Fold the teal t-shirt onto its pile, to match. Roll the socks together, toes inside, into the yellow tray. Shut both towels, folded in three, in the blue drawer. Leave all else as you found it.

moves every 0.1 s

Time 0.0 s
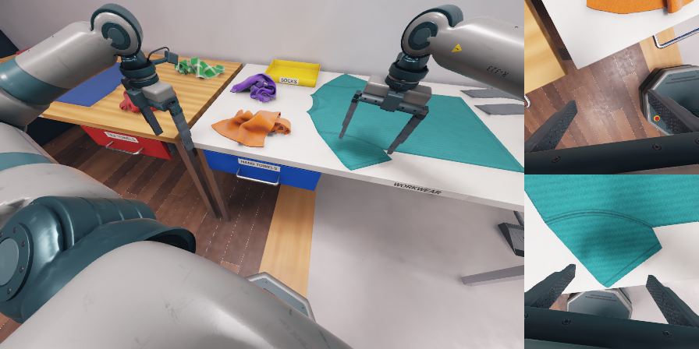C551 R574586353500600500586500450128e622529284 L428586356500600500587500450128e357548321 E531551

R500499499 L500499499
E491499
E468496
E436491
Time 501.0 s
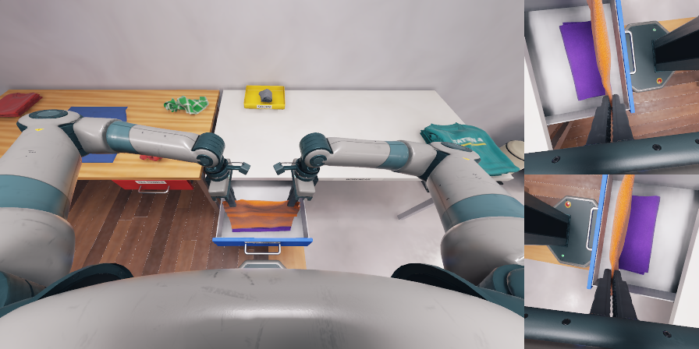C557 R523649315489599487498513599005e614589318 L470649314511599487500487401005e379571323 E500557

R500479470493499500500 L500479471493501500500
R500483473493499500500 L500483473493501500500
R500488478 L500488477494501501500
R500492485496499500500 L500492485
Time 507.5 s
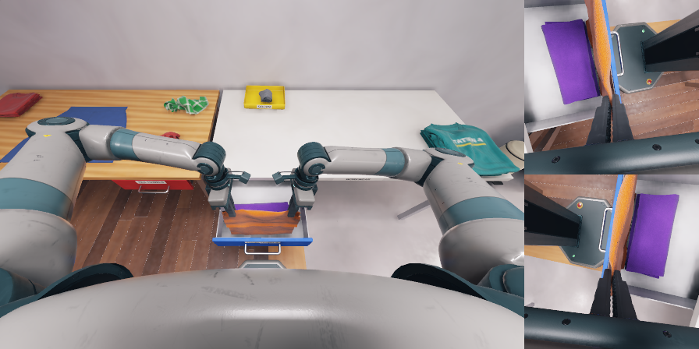C557 R523653308490598481497519598005e614593316 L470653307510598481499481402005e379575322 E500557

R500503516504501500500 L500504516504500500500
R500501519504501500500 L500502519504500500500
R500501520504500500500 L500501520504499500500
R500501520504500500500 L500501520503499500500
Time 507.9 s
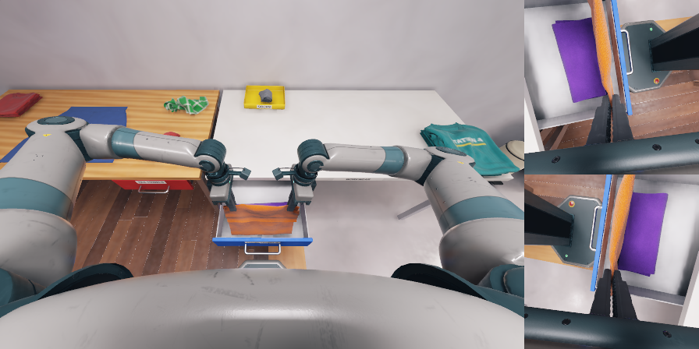C557 R523654314490598485498515599005e614592317 L470654314510598485499485401005e379574323 E500557

R500502519504500500500 L500502519503500500500
R500502518 L500502519503500500500
R500503518503501500500 L500502518504500500500
R500502517503501500500 L500502518504499500500e501496502
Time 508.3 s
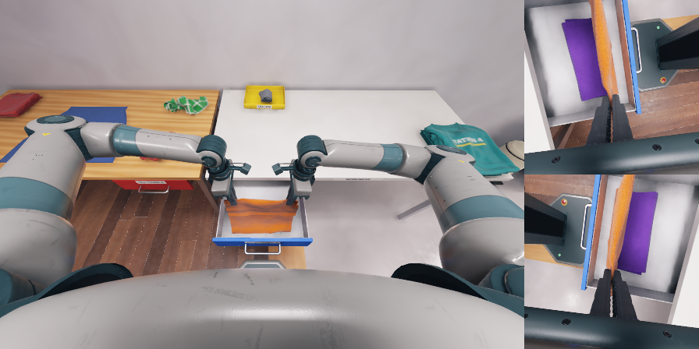C557 R523655321490599488498511599005e613591317 L470655320510599488500488401005e379574323 E500557

R500502515503501500500 L500502515
R500501512503500500500 L500502512503500500500
R500501507
hold
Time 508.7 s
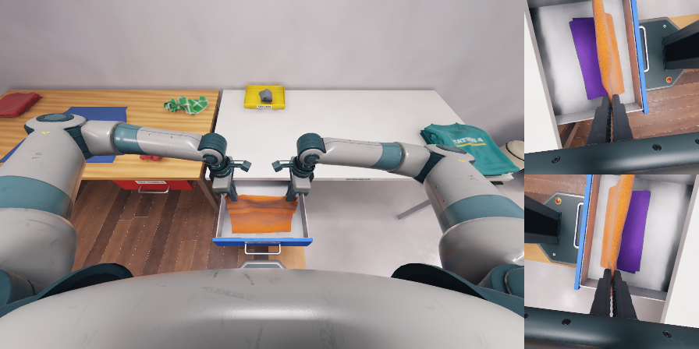C557 R523656324490599491498509600005e613591317 L470656324510599491500491400005e380573323 E500557

hold
hold
hold
hold
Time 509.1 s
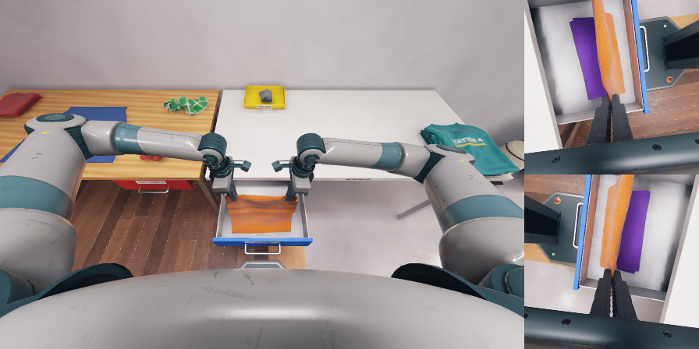C557 R523656325490599491498509600005e613591318 L470656324510599491500491400005e380573323 E500557

hold
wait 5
R499500504501500500500 L500500504
R499501509502500501500 L500501509502499500500
R499503515 L501503515
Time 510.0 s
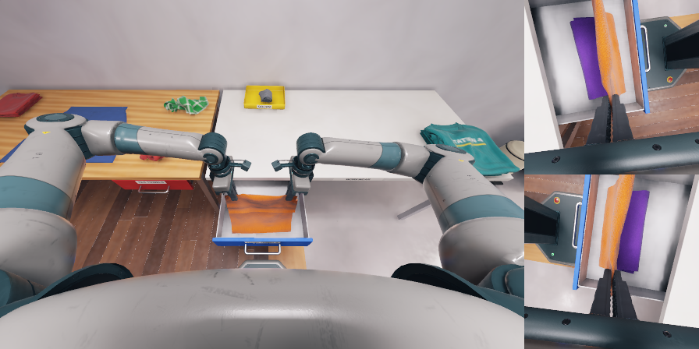C557 R523657326490599492498508600005e613591318 L470656325510599491500491400005e380573323 E500557

R500506518503500501500 L501506518503499500500
R500510520503500500500 L500510519503499500500
R500515519503500500500 L500515519503500500500
R500519518503500500500 L499518518503500500500
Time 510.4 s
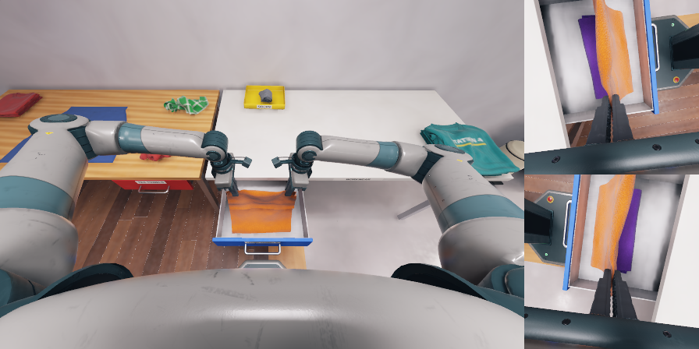C557 R522660332489599494498506600005e612592318 L470660331510599494501494400005e381574324 E500557

R500521517503501500500e496505500 L500521518503500499500
R500521516 L500521517
R500521517503501500500 L500522516503499500500
R501520516 L500521516
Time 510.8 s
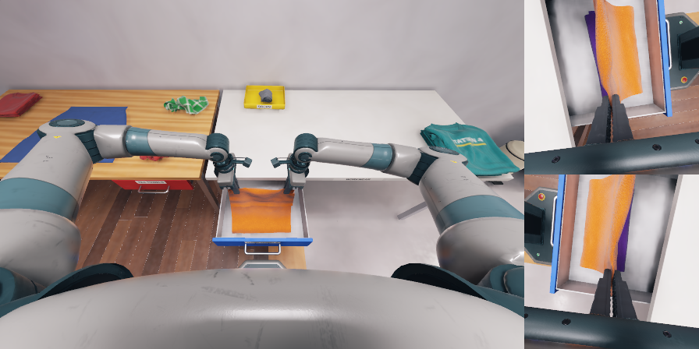C557 R522667338489599496499504600005e611593318 L470667337511599496501496400005e382578323 E500557

R500520516 L500520516
R500520517502500500500 L500520516502500500500
R500520517 L500520516
R500520516502500500500 L500520516502500500500
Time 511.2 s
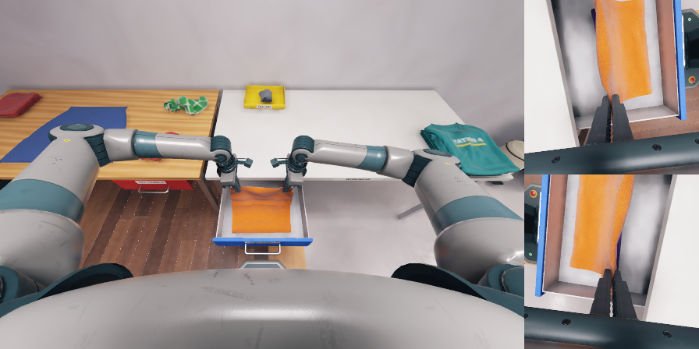C557 R522674344489599497499503600005e609596318 L470674343511599497501497400005e384581323 E500557

R500520515502500500500 L499520516502500500500
R500520515 L500520516e509507502
R500521515502500500500 L500520516502500500500
R500521516503500500500 L500520516
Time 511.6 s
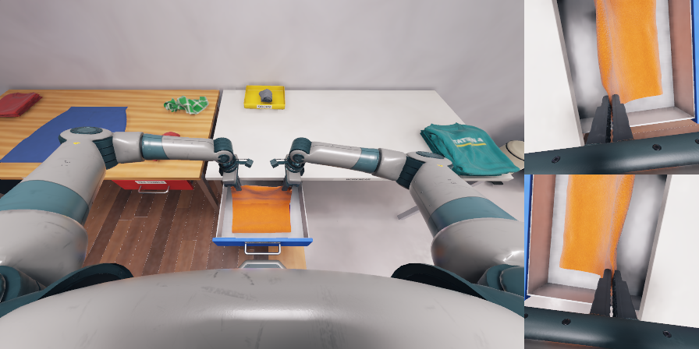C557 R522681349489599498499502600005e607598318 L470681348511599498501498400005e387584324 E500557

R500521515 L500521515502499500500
R501517512 L500518512
R500513509 L500514509502500500500
R500508505 L500508505
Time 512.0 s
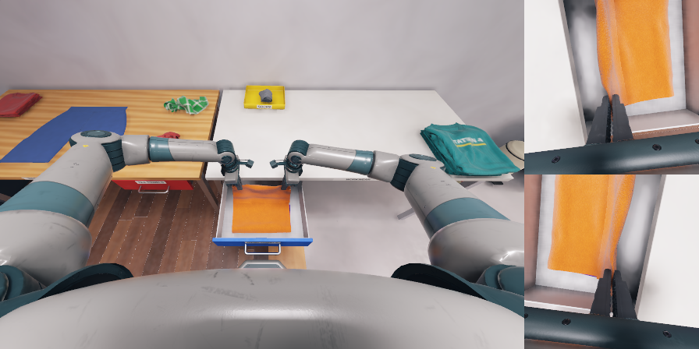C557 R522687353489599500499500600005e604601317 L470687353510599499502499400005e390587324 E500557

hold
hold
R500499500
hold
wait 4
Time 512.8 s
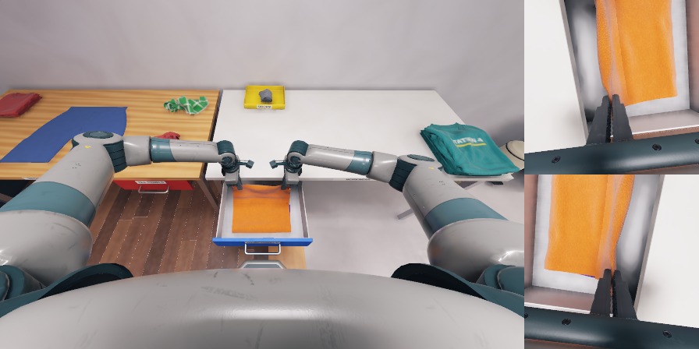C557 R522688354489599500499500600005e604601317 L469688353510599500501500400005e390587324 E500557

R500499496501501500500 L500499496
R500500492502501500500 L500500492502499500500
R500501486 L500501486503499500500
R500502481503500500500 L500502481
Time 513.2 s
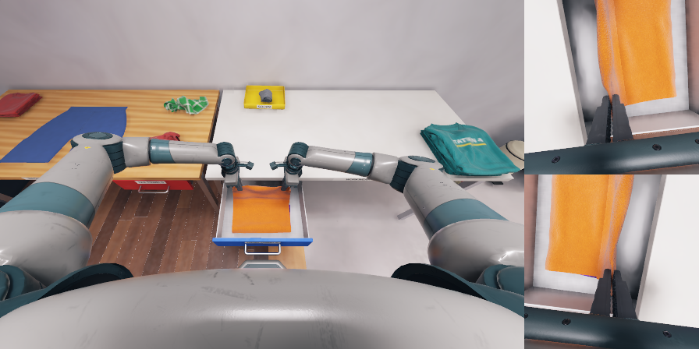C557 R522689352489599501499499600005e604602316 L469689351510599501502501400005e389588323 E500557

R501503478503500500500 L500503479503500499500
R501504477504500500500 L500504478503500499500
R500504479504501500500 L500504478504500500500
R500505480504501500500 L500505479505500500500
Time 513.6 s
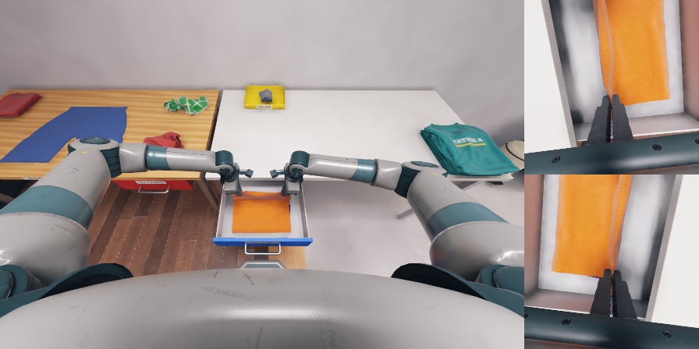C557 R523690346489599505500495600005e607604313 L470690345511599504502504400005e387590321 E500557

R499506480505501500500 L500506480505499500500
R500507480505500500500 L499508480505499500500
R499509480506500500500 L499509480506499500500e496510492
R500510480506501500500 L499510480506499500500e497511492
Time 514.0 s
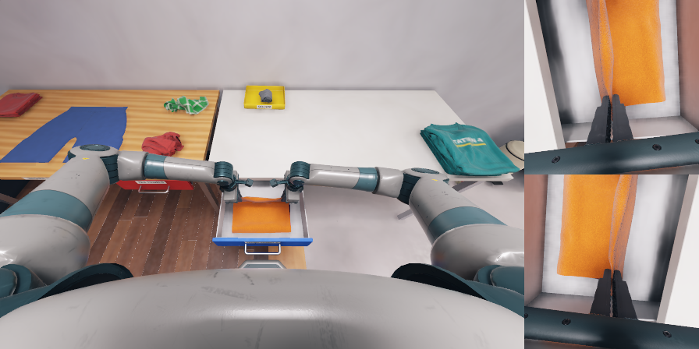C557 R522693339490599510500490600005e609607309 L469693339511599510503510400005e385594317 E500557

R499511481507501500500 L500510481507499500500e498513491
R500511482507501500500 L500511482506500500500e498515489
R500512483507500500500 L500512483506500500500
R500512483506500500500 L500512484507499500500
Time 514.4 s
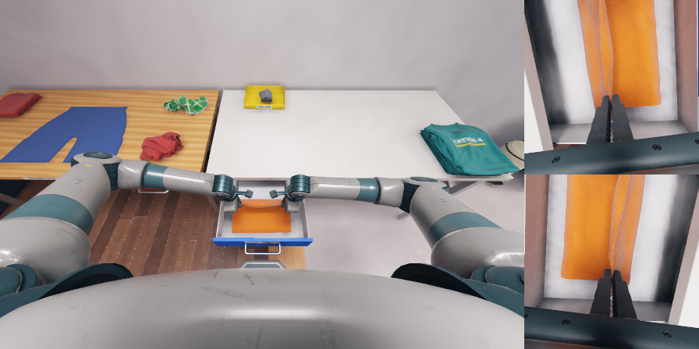C557 R522696333490598517501483599005e610611305 L469696333510598516503516401005e384598314 E500557

R499513484506501501500 L500513484507499500500
R500514484507501500500 L500514484507499500500
R500514484507501500500 L500514484507500500500
R500514484507501500500 L500514484507499500500
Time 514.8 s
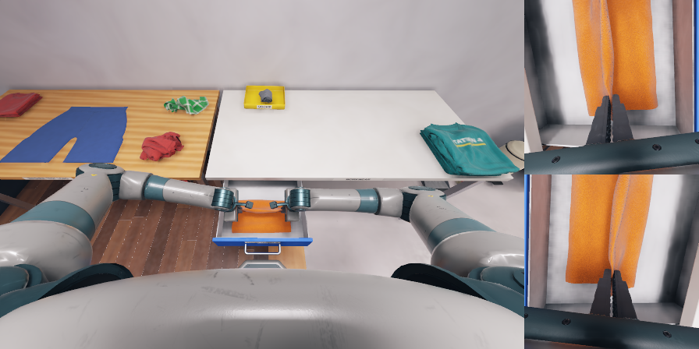C557 R522701329490597523502477597005e611616300 L469701328510597523504523403005e384604310 E500557

R500514484507501500500e500512487 L500514484507499500500
R500514485507501500500e500512486 L500514484507499500500
R500514485508500500500 L500514485508499500500
R500514486508500500500 L500514486508500500500
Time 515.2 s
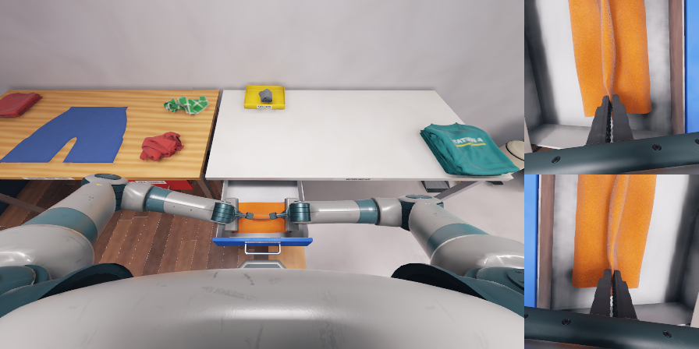C557 R522706324490595531503470595005e611620295 L469706323510595531505530405005e384610305 E500557

R500515486508501500500 L500515486508499500500
R500515486508501500500 L500515486508499500500
R500513488507501500500 L500513489507499500500
R500510491506500500500 L500510491506500500500
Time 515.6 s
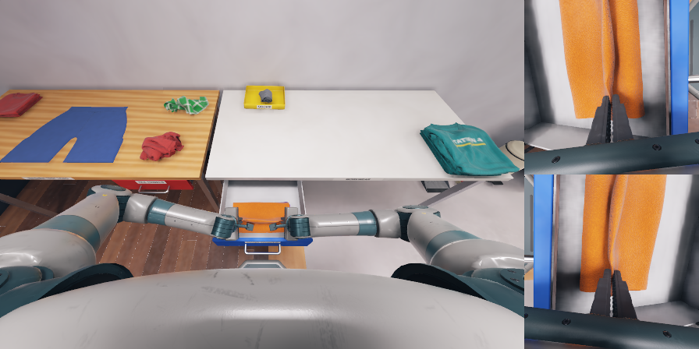C557 R523711320490592538503462592005e610625289 L469711319509592538506538408005e385617299 E500557

R500505495
L501502497
hold
hold
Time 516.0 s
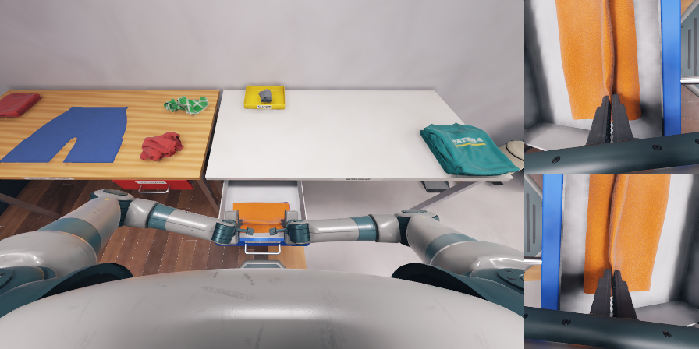C557 R523713319490591541503459591005e610626287 L470713318509591541505541409005e386618297 E500557

R500499499
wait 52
R500500498500500500500 L500500497500500500500
R500501496499500500500 L499501495499500500500
R500502494498500500500 L499502493498500500500
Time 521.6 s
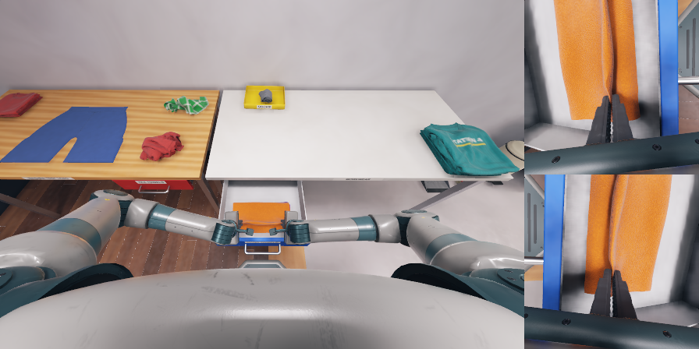C557 R523713318490591540503460592005e610626287 L470713317509591540505540408005e386619297 E500557

R500501493496500500519 L499501493496500500519
R500499493493500500500 L500499493493501500500e501492510
R500496494490499500500 L500496494490501500500
R500496493488499500500 L500496494488501500500
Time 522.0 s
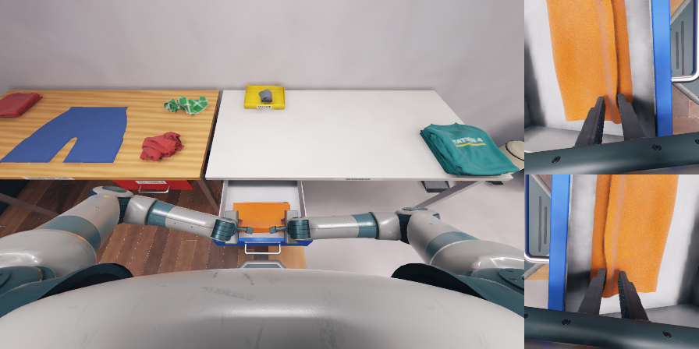C557 R523713316490594532503468595024e610625289 L469713315510594533505532405024e385617299 E500557

R500497492487499500500 L500496493487501500500
R500497491487499500500 L500497491487501500500
R500498489488498500500 L500498490488501500500
R500498490489499500500 L500498490489501500500
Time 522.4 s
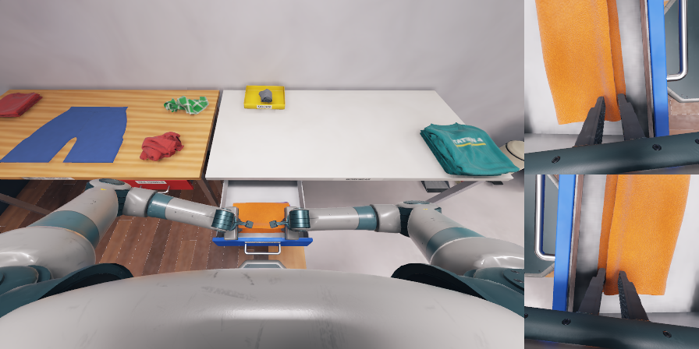C557 R523712313490598519501481598024e610622292 L469712312510598519504518402024e385613303 E500557

R500499491492499500500 L500499491491501500500
L501499494
R500499496497500500500
hold
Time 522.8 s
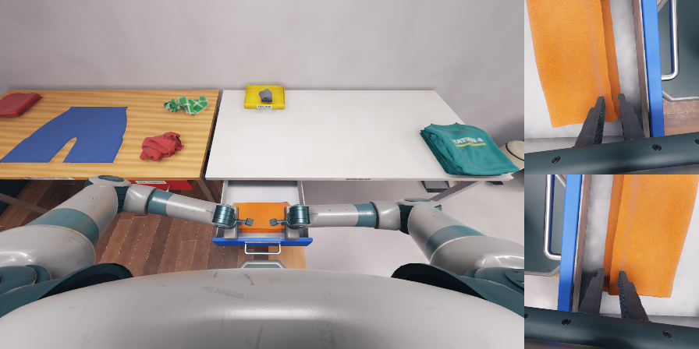C557 R523712311490599512501488599024e610621294 L470712311510599512503512401024e385611305 E500557

hold
hold
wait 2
R500492500500499500500 L499492499499500500500
R500483500499499500500e503491509 L499483499
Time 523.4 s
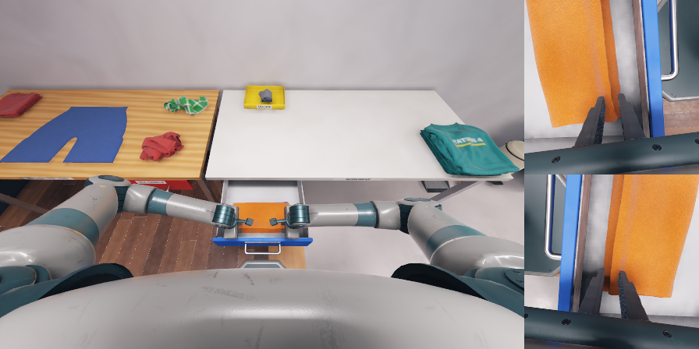C557 R523712311490599512501488599024e610621294 L470712311510599512503512401024e385611305 E500557

R500471500498499500500 L499471499498501500500
R499463499497499500500 L500462499497501500500
R500460499499499500500 L498457500496501500500
R501460498501500500505 L496455502496501500506e491471516
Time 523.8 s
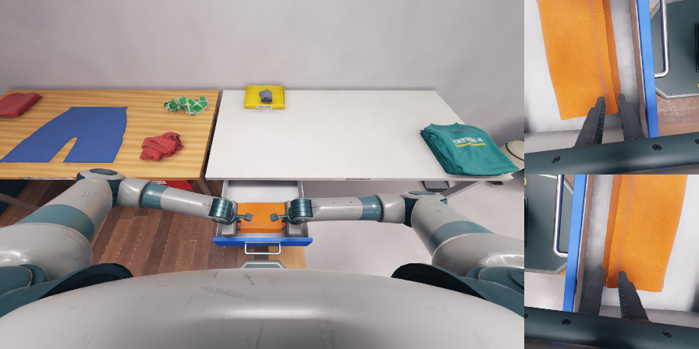C557 R522701311489599510500490600024e612616298 L469701311511599509502509400024e383605308 E500557

R502462496502500500500 L492455503496501500500
R502463494503500500500 L488456504
R503465491503500500500 L484457506497500501500
R503466489503500500500 L480458507496500501500
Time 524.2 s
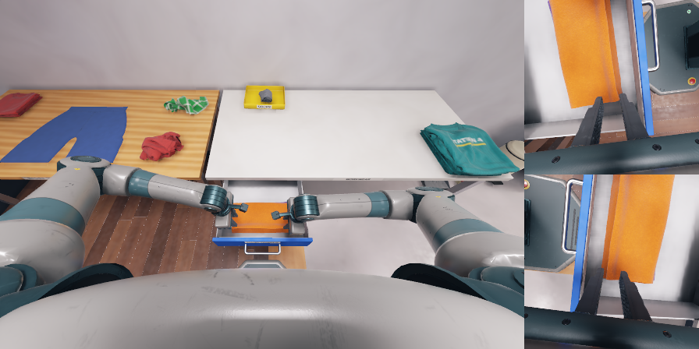C557 R523689310489599513500487599029e614613299 L466686312511599506501505400030e378595311 E500557

R504469487503500500500 L477459509496500500500
R504472486503501500505 L475460510496500500506
R504478487503501500500 L477466510497500500500
R503483489 L480473508
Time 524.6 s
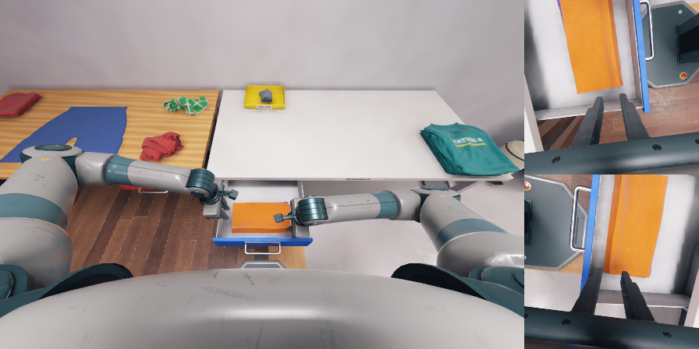C557 R524680306489598516500484599034e616612299 L458674316511599501501501400030e370584311 E500557

R503490492 L487483505
R502495496501500500500
R501498498
hold
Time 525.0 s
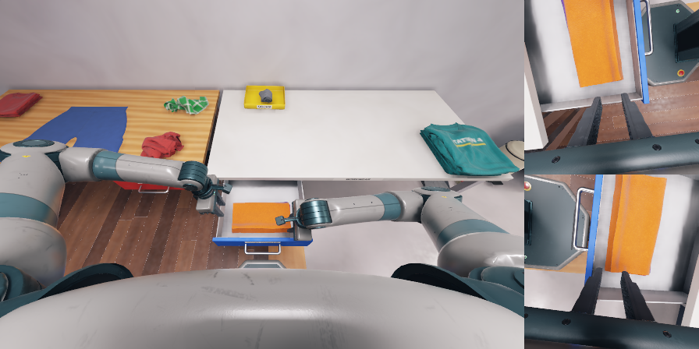C557 R525677304489598517501483598034e617612298 L455670317511599501501500400036e366580310 E500557

hold
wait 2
R496500491501500499500e494503503
R492501482501500499492e488510501
R486503470503500499500
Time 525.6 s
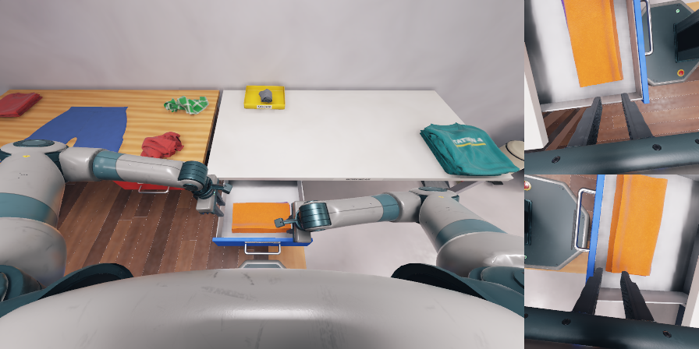C557 R524677302489598518500482598026e615613299 L455670317510599501501500400036e366580310 E500557

R481505462503500499495
R478508457504501499500
R477511458504501499494
R478514461505501499500
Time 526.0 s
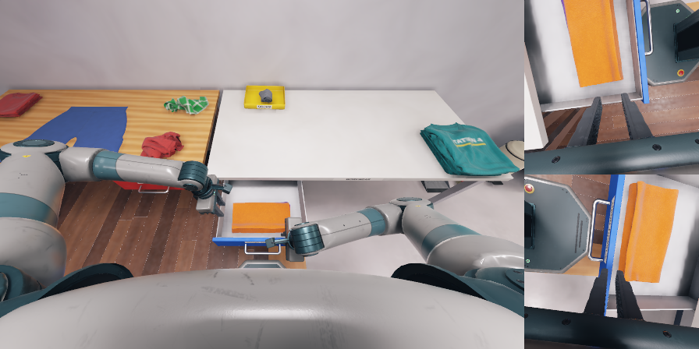C557 R518680290491597522501478598015e606624294 L455670317510599501501500400036e367580310 E500557

R479516465505500499495
R479518468505500499500
R480521471504500500500
R480526473504501500500e475521482
